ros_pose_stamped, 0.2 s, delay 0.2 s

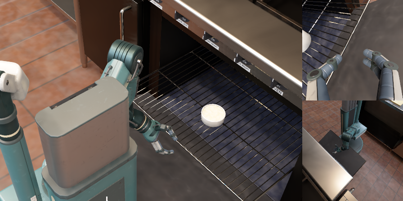R 47 -417 472, -57 -49 -66, -46 85 -24, 39, tips 0 -27 122, 10 26 123, -10 26 123. Camera -682 328 1807, 51 -45 -73, -64 -77 2
pose: {position: {x: 0.0468, y: -0.4172, z: 0.4718}, orientation: {x: 0.174, y: -0.893, z: 0.207, w: 0.359}}
gripper: {position: 0.0392}
thumb: {thumb_x: 0.0000, thumb_y: -0.0275, thumb_z: 0.1219}
index: {index_x: 0.0097, index_y: 0.0261, index_z: 0.1228}
middle: {middle_x: -0.0097, middle_y: 0.0261, middle_z: 0.1228}

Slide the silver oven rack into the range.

pose: {position: {x: 0.0461, y: -0.4173, z: 0.4350}, orientation: {x: 0.174, y: -0.893, z: 0.207, w: 0.359}}
gripper: {position: 0.0390}
thumb: {thumb_x: 0.0000, thumb_y: -0.0268, thumb_z: 0.1216}
index: {index_x: 0.0097, index_y: 0.0264, index_z: 0.1228}
middle: {middle_x: -0.0097, middle_y: 0.0264, middle_z: 0.1228}
